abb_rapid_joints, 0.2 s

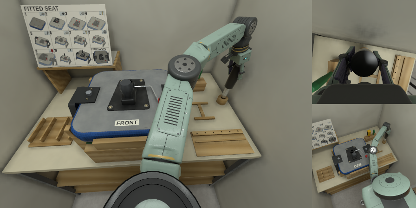R joints 12 104 90 44 72 80 -157, 793 -478 939, 6 -36 -93, -99 -17 0, 48. Torso joints 599. Base. Head -4 47. Camera 236 -6 1328, 68 -5 -73, -7 -100 0
MoveAbsJ [12.4,103.7,90.1,44.5,72.0,80.1,-157.4], vmax, fine, tool0;
g_MoveTo 48.3;
Set_torso [599.2];
Set_base [0.0,0.0,0.0];
Set_head [-4.0,47.0];

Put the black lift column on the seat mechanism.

MoveAbsJ [10.1,107.5,88.7,44.4,70.6,83.8,-158.4], vmax, fine, tool0;
g_MoveTo 38.9;
